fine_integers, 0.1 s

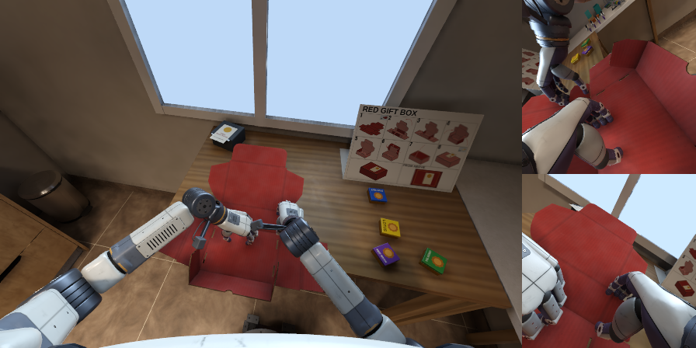R 469 -63 50, 13 14 -98, 98 -14 11, 56, tips 15 14 125, 21 80 125, -1 89 125, -13 87 122, -27 83 109. L 421 73 19, 0 5 -100, 4 100 5, 49, tips 15 -14 124, 22 -76 125, 5 -79 125, -12 -80 122, -27 -82 109. Base. Head 0 50. Camera 125 -2 709, 65 0 -76, 0 -100 0
46881,-6306,4984,-23388,-20458,-3028,5593,1514,1374,12464,2094,7985,12529,-90,8948,12523,-1340,8717,12201,-2722,8267,10901,42084,7277,1873,641,31364,853,4857,1537,-1420,12440,2211,-7629,12505,483,-7927,12489,-1236,-8022,12166,-2736,-8223,10903,0,0,0,1,8715

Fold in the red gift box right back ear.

46279,-5709,4687,-22999,-20467,-2934,3980,1576,1334,12467,2098,7965,12528,525,7134,12379,-1196,7661,12100,-2716,8273,10901,42158,7432,1061,564,31351,1112,5690,1486,-1408,12440,2060,-8918,12595,419,-8284,12585,-1290,-8030,12128,-2736,-8226,10901,-3,2,2,1,8713
